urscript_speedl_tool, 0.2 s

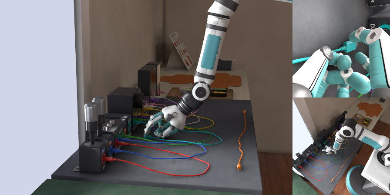R 29 514 1649, -68 73 9, -13 -24 96, 30, tips 0 14 125, 34 -11 147, 22 30 147, 14 -13 101, 23 8 78. Base. Camera 519, 0 21 98, 100 0 0

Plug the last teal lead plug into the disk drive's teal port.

speedl(in_tool([0.003, -0.009, -0.007, -0.16, -0.11, 0.27]), a=5)
rq_move(187)
set_thumb([0.000, 0.000, 0.000])
set_index([0.000, 0.000, 0.000])
set_middle([0.000, 0.000, 0.000])
set_ring([0.000, 0.000, 0.000])
set_little([0.000, 0.000, 0.000])
set_base([0.000, 0.000, 0.00])
